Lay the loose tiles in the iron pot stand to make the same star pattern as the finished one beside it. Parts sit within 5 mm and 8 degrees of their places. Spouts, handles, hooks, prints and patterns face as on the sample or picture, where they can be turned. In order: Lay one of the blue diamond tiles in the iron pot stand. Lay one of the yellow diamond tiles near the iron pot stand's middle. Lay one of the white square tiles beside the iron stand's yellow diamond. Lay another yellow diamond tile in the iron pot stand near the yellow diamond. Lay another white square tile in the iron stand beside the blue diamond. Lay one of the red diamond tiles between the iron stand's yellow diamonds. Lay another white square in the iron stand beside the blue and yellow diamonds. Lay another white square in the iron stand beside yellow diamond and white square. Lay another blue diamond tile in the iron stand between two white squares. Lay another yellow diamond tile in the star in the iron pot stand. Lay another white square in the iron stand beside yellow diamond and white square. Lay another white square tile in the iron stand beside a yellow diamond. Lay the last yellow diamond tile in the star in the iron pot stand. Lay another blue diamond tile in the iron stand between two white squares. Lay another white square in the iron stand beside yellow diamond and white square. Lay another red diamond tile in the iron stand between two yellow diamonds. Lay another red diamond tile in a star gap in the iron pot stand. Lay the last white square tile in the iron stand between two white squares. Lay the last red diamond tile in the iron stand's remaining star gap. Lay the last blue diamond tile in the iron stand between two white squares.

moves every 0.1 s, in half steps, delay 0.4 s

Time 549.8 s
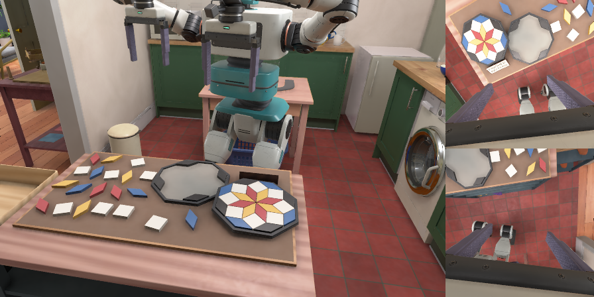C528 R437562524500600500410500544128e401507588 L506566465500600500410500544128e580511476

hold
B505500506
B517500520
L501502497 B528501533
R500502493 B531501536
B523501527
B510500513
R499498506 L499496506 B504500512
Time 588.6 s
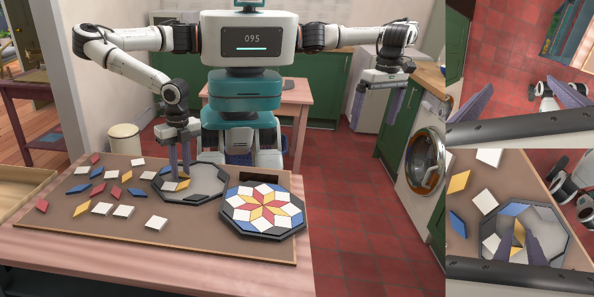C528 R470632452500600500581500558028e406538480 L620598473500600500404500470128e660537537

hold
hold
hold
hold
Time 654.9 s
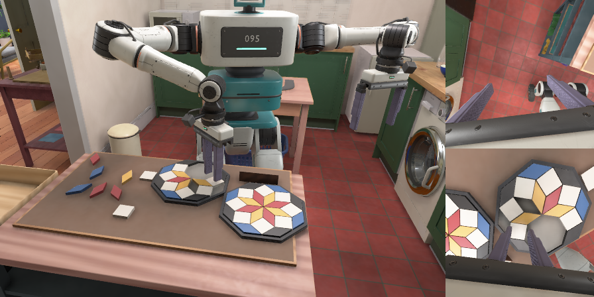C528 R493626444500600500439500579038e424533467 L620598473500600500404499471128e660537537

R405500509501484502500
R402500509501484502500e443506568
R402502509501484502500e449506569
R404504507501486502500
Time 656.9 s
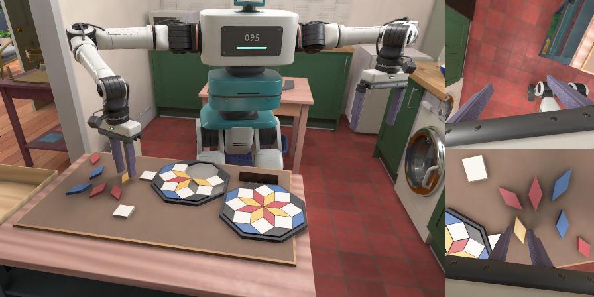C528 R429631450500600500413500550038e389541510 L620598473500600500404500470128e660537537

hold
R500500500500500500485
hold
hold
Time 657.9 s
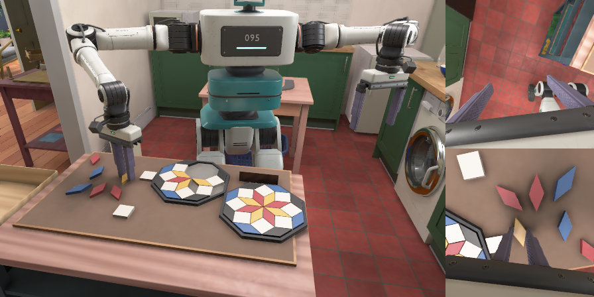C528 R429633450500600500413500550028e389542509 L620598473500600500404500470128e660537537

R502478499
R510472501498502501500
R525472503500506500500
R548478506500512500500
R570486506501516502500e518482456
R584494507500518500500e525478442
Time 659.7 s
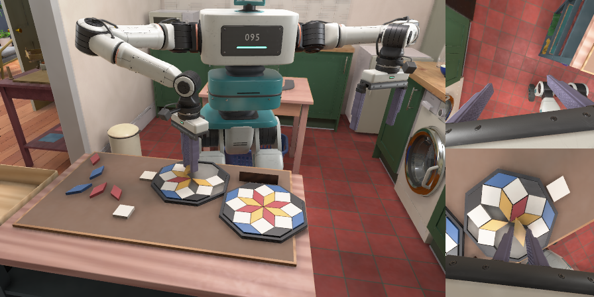C528 R480628455499600500439500579028e413534474 L620598473500600500404500471128e660536537

R500500500
R500500500500502500500
hold
hold
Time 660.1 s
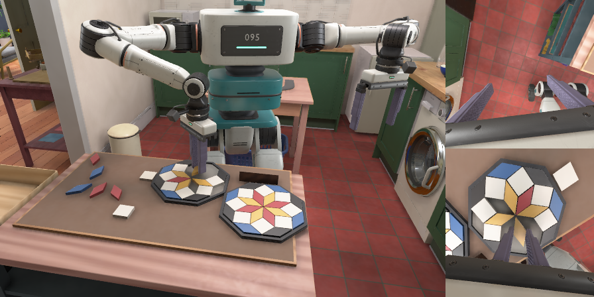C528 R484629455500600500441500581028e416535472 L620598473500600500404500471128e660536537

R499502498
R499504498
R500506500
R500506500
R500508500
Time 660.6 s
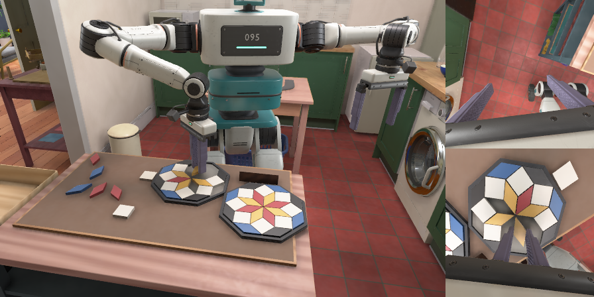C528 R484629455500600500442500581028e416535472 L620598473500600500404500470128e660536537

R500508500
R500508500
R500508500
R500506500
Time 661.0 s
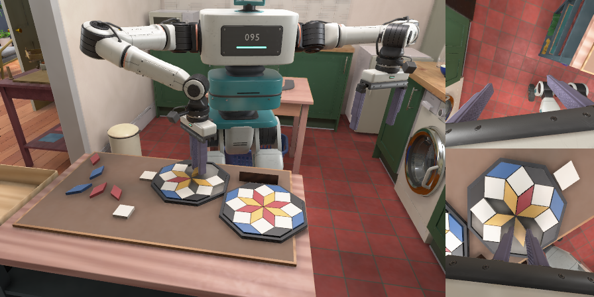C528 R484630455500600500442500581028e416536471 L620598473500600500404500470128e660536537

R500504500500500500510
R500502500500500500506
hold
hold
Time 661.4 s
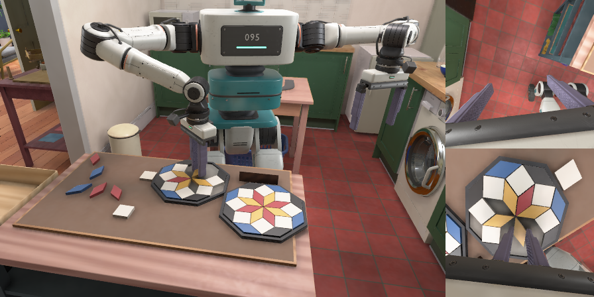C528 R484632455500600500442500581028e416537471 L620598473500600500404500470128e660536537

hold
hold
hold
hold
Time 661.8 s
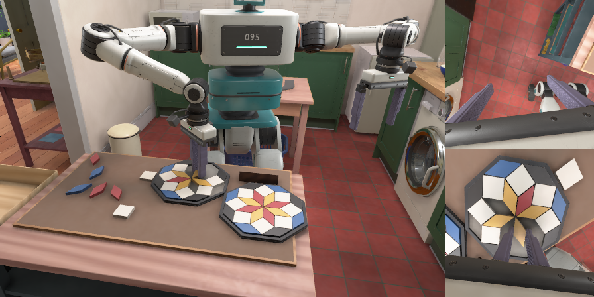C528 R484632455500600500442500581037e416537471 L620598473500600500404500470128e660536537

R500490500
R498478501500500500504
R487472498
R472472493500502500500
R447478486500506500500
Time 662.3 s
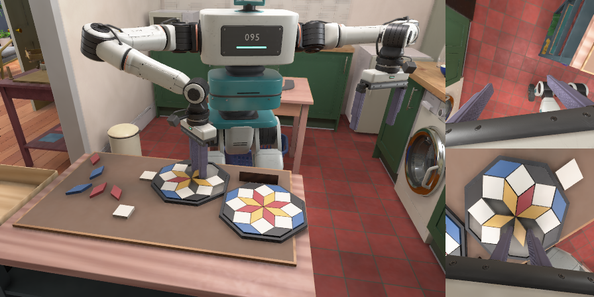C528 R484632455500600500442500581034e416536471 L620598473500600500404500470128e660536537

R422484480500510500500e446492554
R405492476500510500500
R399498473500510500500
R393500474500510500500
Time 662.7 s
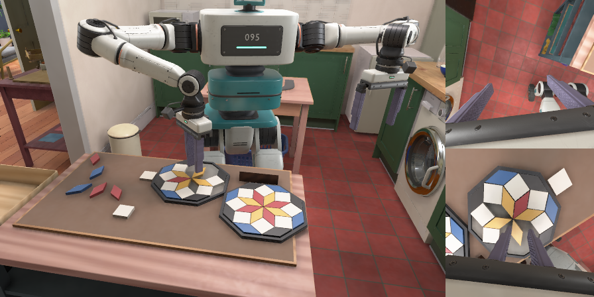C528 R477626453500600500443500582038e410534477 L620598473499600500404499471128e660536537

R393502474499510503500
R394500473499510503500
R396500472501510502500e476506545
R394500473500510500500e482502539
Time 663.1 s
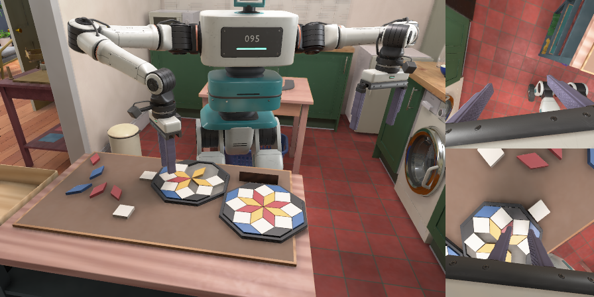C528 R456625448501600500450501587038e397536492 L620598473499600500404499470128e660537537

R394500473498510501500
R394504473499510503500
R397508474499510503500
R404510477499510503500
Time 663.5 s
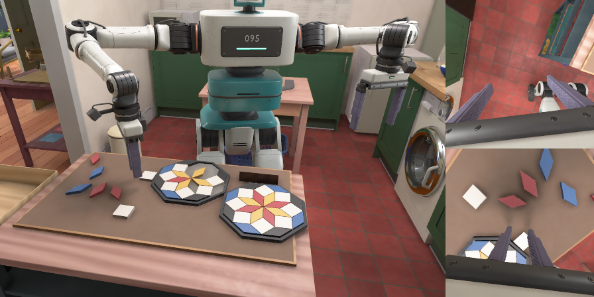C528 R432625442501600500457500590038e391538503 L620598473500600500404499470128e660537537

R414512478500508500500
R435512481500508500500
R455512488499506503500
R474508492
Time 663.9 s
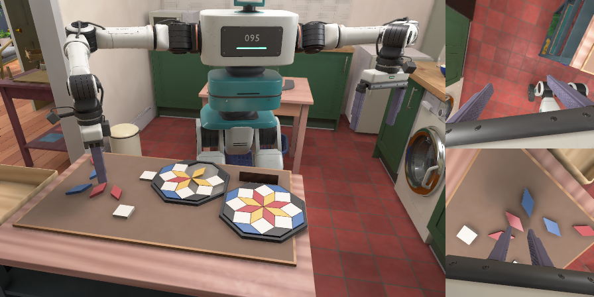C528 R410626437500600500464500593038e390540507 L620598473500600500404500470128e660537537

R488504496
R496502498
hold
R498500501500502500500
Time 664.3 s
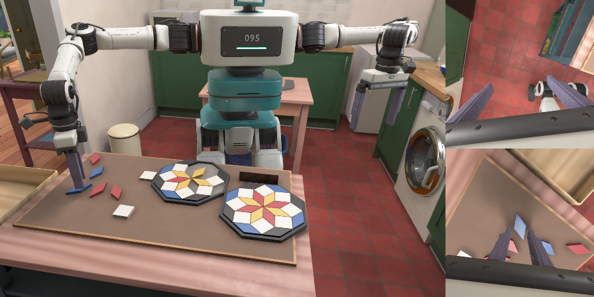C528 R399629434500600500468500595038e390541506 L620598473500600500404500470128e660537537

hold
R500502500
R500510500
R500518500
R500518500
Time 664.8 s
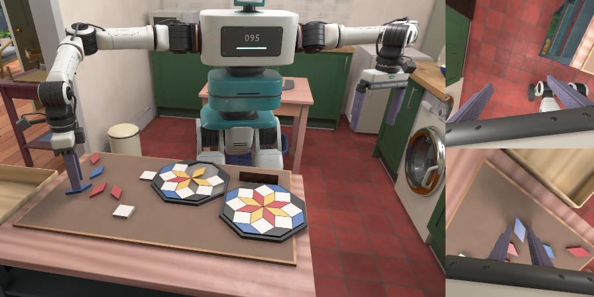C528 R398629434500600500468500595038e390541506 L620598473500600500404500470128e660537537

R500514500
hold
hold
R502500499500502500485
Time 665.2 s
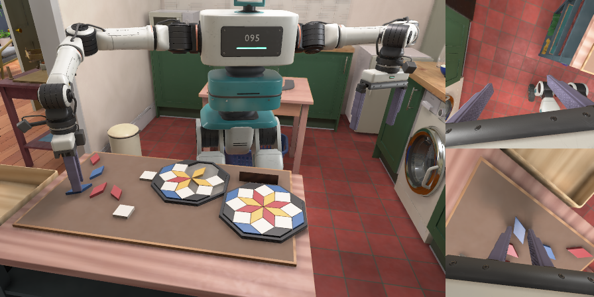C528 R398631434500600500468500595038e390541505 L620598473500600500404500470128e660537537

hold
hold
hold
hold
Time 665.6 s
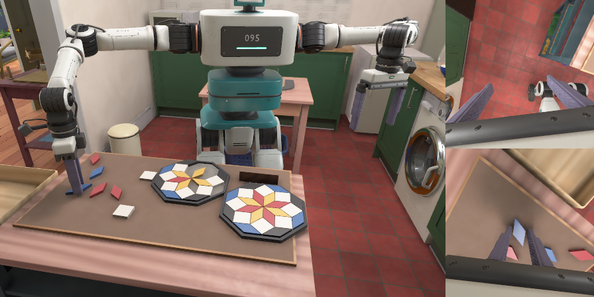C528 R398633434500600500469500595038e390541505 L620598473500600500404500471128e660537537

hold
R500488500
R502478499
R512472500500498500500
R528472499500496500500
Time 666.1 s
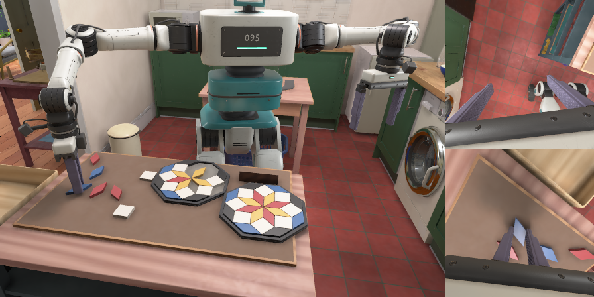C528 R398633434500600500469500595028e391541505 L620598473500600500404500470128e660537537

R557478500500494500500
R583486501500492500500e508486483
R597492501500490500500
R606496501500490500500
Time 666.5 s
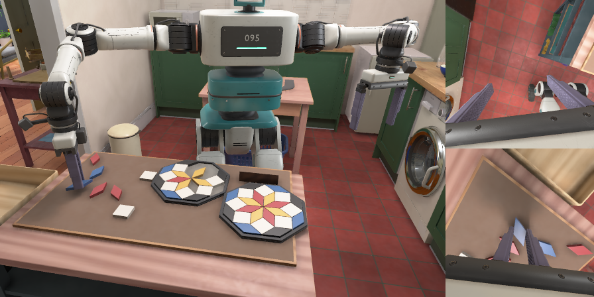C528 R401627434500600500468500595028e390541506 L620598473500600500404500470128e660537537

R609502501502490499500
R610500500501490497500
R610498500501492497500e531488448
R610500503499492498500e538484444
